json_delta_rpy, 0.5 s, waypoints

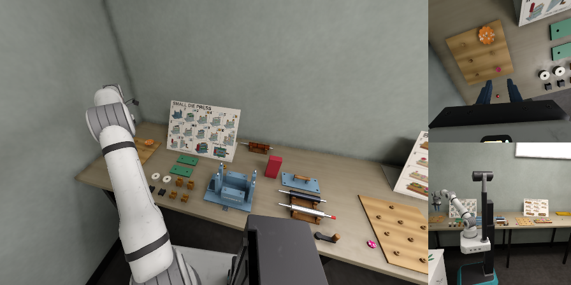R 466 -559 180, 0 0 -100, -93 37 0, 33. Base. Head -82 39. Camera -63 65 684, 10 -77 -63, -99 -13 0

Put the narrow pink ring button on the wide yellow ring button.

{"arm": {"position": {"x": -0.6, "y": 0.4, "z": 0.8}, "rotation": {"roll": 0.0, "pitch": -0.1, "yaw": -0.9}}, "base": {"forward": 12.8, "left": 0.1, "turn_left": -0.1}}
